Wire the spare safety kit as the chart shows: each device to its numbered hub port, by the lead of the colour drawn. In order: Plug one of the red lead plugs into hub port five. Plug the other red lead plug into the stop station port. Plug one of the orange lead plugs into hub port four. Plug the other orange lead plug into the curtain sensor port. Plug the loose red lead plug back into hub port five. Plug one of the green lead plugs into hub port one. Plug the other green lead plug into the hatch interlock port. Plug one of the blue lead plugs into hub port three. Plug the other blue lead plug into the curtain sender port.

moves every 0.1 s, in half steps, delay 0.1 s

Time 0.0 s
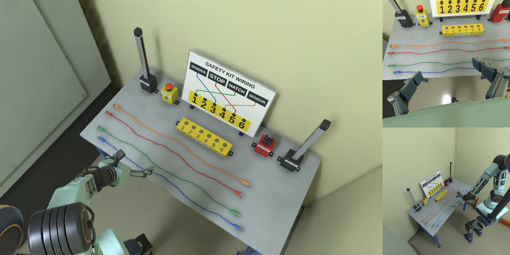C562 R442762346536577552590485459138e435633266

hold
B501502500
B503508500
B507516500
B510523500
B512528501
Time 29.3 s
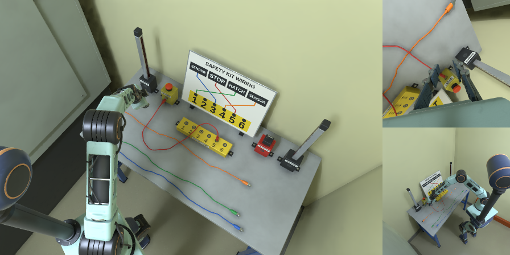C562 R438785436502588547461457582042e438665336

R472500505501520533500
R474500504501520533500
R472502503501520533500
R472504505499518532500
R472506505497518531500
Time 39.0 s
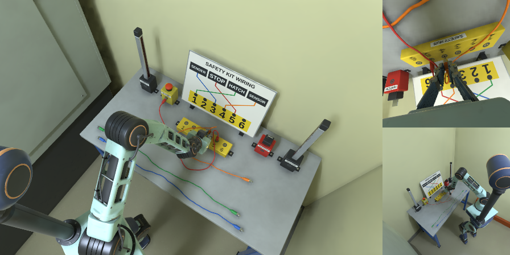C562 R517797393537573558416499555013e451669336

R500522500
R499526502
R499528502
R500524500
hold
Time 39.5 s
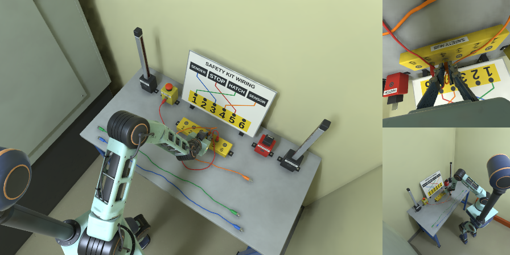C562 R517799393538571559416499555013e451672339

hold
hold
hold
hold
R500508500
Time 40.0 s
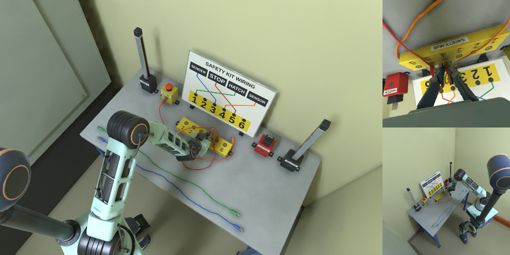C562 R517799393538571559416499555013e451672339

R500498500
R498496499
R500496500
hold
R500496500
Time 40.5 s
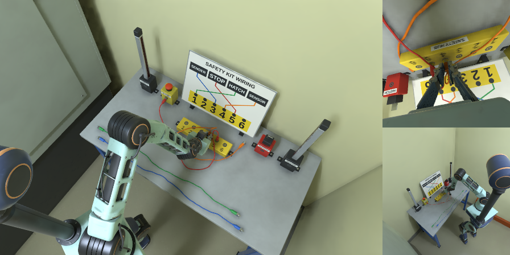C562 R517799393537573558416499555013e452671337

hold
hold
hold
R500496500500500500529
hold
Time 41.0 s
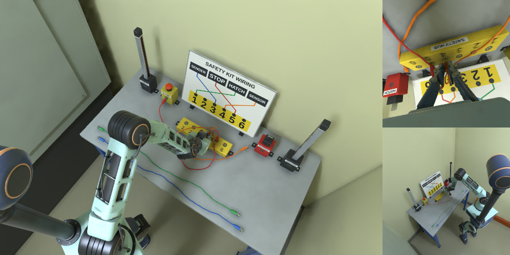C562 R517799393537573557416499555015e452670337

hold
hold
hold
hold
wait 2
R492486488
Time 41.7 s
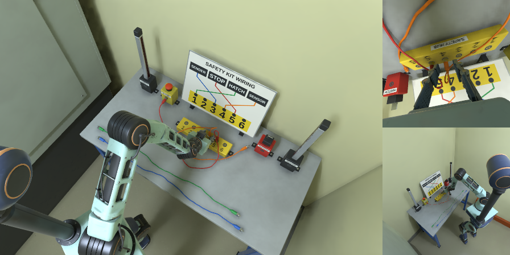C562 R517799393537573557416499555042e452670337

R485470476
R479454464500502500500
R482446457500504500500
R512450457499512502500
R552462462497522503500
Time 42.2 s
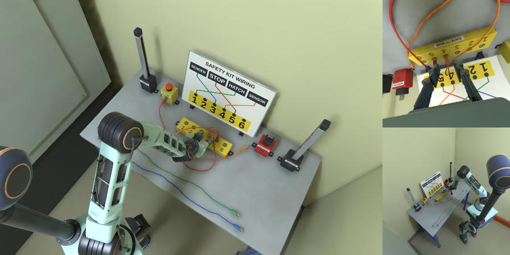C562 R514788384538573557418499557042e448659327

R583482476497530503500
R600498487497532503500
R602516493497532503500
R597528493497530501500
R587540492498526499500
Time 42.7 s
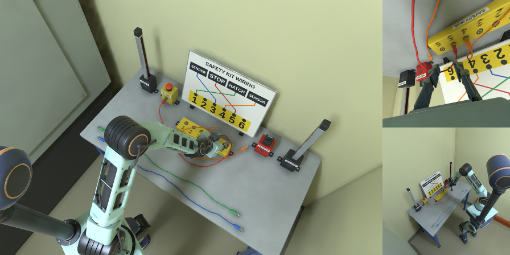C562 R538787379550576542436499577042e457663328

R575546494499520497500
R562544493499516497500
R554536491501514498500
R541526492501512498500
R521518498
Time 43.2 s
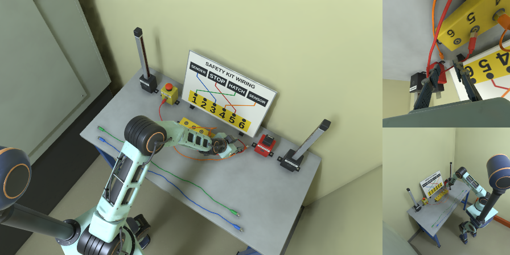C562 R555798378556576533450499586042e465675335

R504506500499502497500
hold
R499502502
hold
hold
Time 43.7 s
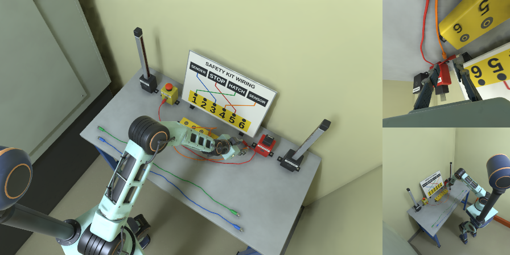C562 R556799378557576532451500587042e465677336

hold
R509516504500504500488
R520532509500510500500
R523544512500510500500
R519544511500508500500
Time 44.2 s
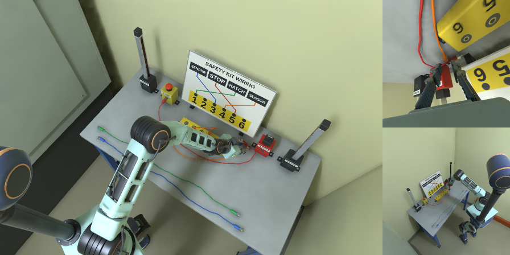C562 R560807380558576528456500590030e466684340

R513534506
R505520502
R502510501
hold
hold
